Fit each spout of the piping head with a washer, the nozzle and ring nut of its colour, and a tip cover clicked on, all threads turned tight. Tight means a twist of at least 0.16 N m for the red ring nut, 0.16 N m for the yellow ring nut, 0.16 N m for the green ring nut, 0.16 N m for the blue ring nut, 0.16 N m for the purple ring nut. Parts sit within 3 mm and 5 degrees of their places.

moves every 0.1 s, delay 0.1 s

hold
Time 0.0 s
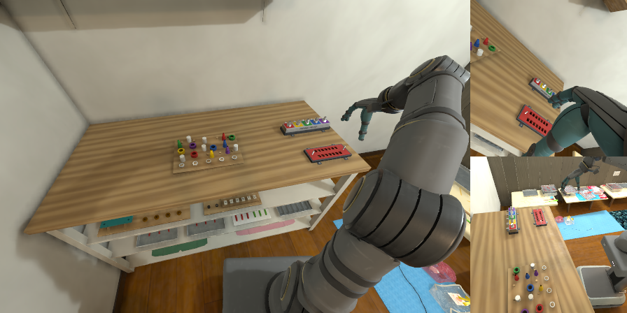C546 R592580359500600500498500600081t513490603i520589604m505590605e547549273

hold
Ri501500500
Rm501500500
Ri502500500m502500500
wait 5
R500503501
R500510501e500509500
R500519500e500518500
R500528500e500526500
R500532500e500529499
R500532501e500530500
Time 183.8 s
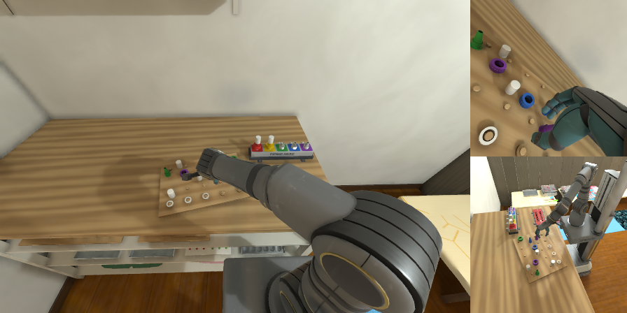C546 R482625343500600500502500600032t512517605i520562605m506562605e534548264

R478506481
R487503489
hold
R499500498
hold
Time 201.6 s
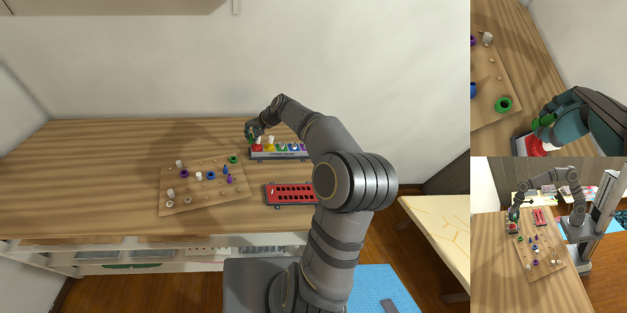C546 R520614385498600501440498580013t513526604i521552606m506551605e544555289

R576486520500508501500t502512497i498492497
R574494520500507501500
R568505518500507500500
R552520513500507500500
R533531508500506500500t502514495m499495498
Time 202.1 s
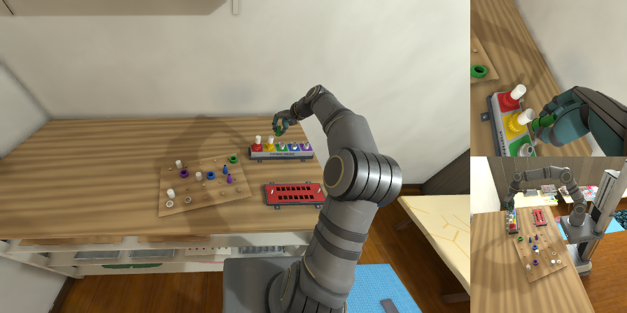C546 R548611393497600501448498586013t513525605i520551605m505551605e552559294

R516533504500505500500
R507528502
R502519501
hold
hold
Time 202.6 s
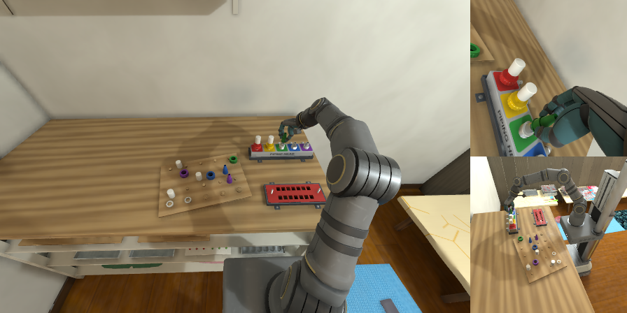C546 R554621394497600501453498588013t513526604i520551605m505551605e555562296

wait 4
Rt501513496
R499499500
hold
hold
R500500500
hold
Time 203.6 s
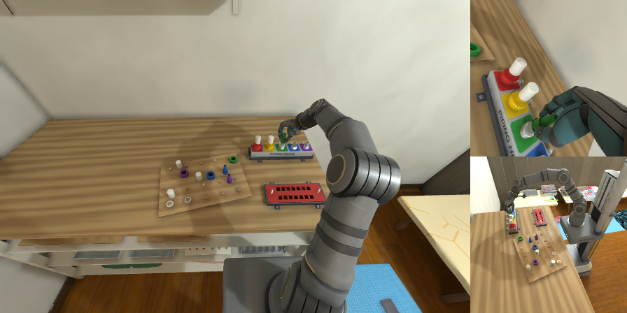C546 R554622394497600501453498588013t513526604i520551605m504551605e555562296

hold
R500501500
R500502500
R500504500500500501500
R500506500
R500507500
R500507500
R501507500t500513496
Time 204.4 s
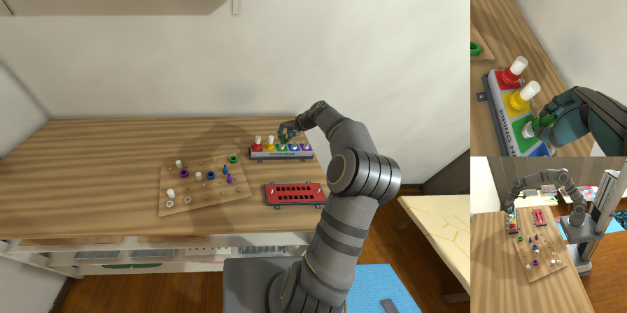C546 R553624394497600501453497588013t513526604i520551605m504551605e556562297

R501508500
R501508500
R500508500
R500506500
hold
